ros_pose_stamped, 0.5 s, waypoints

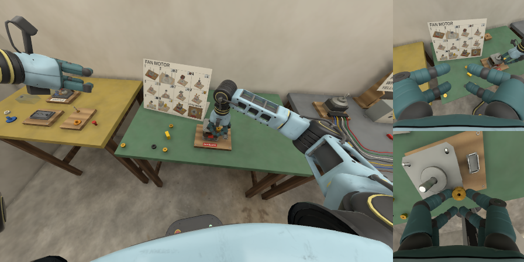R 488 -178 940, 0 -1 -100, -51 -86 0, 21, tips 19 -18 131, 19 20 131, -19 8 128, -19 -9 128. L 524 224 1237, 67 -47 -57, -58 -82 0, 24, tips 19 20 109, 19 -20 109, -19 -20 109, -19 20 109. Base. Camera 128 -13 1441, 60 -10 -79, -17 -99 0
right_pose: {position: {x: 0.4878, y: -0.1783, z: 0.9397}, orientation: {x: 0.964, y: -0.267, z: 0.000, w: 0.003}}
right_gripper: {position: 0.0213}
right_thumb: {thumb_x: 0.0186, thumb_y: -0.0179, thumb_z: 0.1308}
right_index: {index_x: 0.0186, index_y: 0.0196, index_z: 0.1310}
right_middle: {middle_x: -0.0186, middle_y: 0.0082, middle_z: 0.1285}
right_ring: {ring_x: -0.0186, ring_y: -0.0087, ring_z: 0.1284}
left_pose: {position: {x: 0.5238, y: 0.2245, z: 1.2371}, orientation: {x: 0.845, y: -0.268, z: 0.441, w: 0.141}}
left_gripper: {position: 0.0239}
left_thumb: {thumb_x: 0.0186, thumb_y: 0.0202, thumb_z: 0.1090}
left_index: {index_x: 0.0186, index_y: -0.0199, index_z: 0.1092}
left_middle: {middle_x: -0.0186, middle_y: -0.0204, middle_z: 0.1089}
left_ring: {ring_x: -0.0186, ring_y: 0.0205, ring_z: 0.1088}
base: {forward: 0.0000, left: 0.0000, turn_left: 0.000}

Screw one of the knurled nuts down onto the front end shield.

right_pose: {position: {x: 0.4861, y: -0.1963, z: 0.9397}, orientation: {x: 0.968, y: 0.251, z: 0.001, w: 0.003}}
right_gripper: {position: 0.0290}
right_thumb: {thumb_x: 0.0187, thumb_y: -0.0221, thumb_z: 0.1308}
right_index: {index_x: 0.0186, index_y: 0.0226, index_z: 0.1310}
right_middle: {middle_x: -0.0186, middle_y: 0.0141, middle_z: 0.1284}
right_ring: {ring_x: -0.0186, ring_y: -0.0151, ring_z: 0.1285}
left_pose: {position: {x: 0.5232, y: 0.2246, z: 1.2373}, orientation: {x: 0.845, y: -0.268, z: 0.441, w: 0.141}}
left_thumb: {thumb_x: 0.0186, thumb_y: 0.0204, thumb_z: 0.1089}
left_index: {index_x: 0.0186, index_y: -0.0200, index_z: 0.1091}
left_middle: {middle_x: -0.0186, middle_y: -0.0201, middle_z: 0.1087}
left_ring: {ring_x: -0.0186, ring_y: 0.0205, ring_z: 0.1087}
base: {forward: 0.0001, left: -0.0001, turn_left: 0.000}
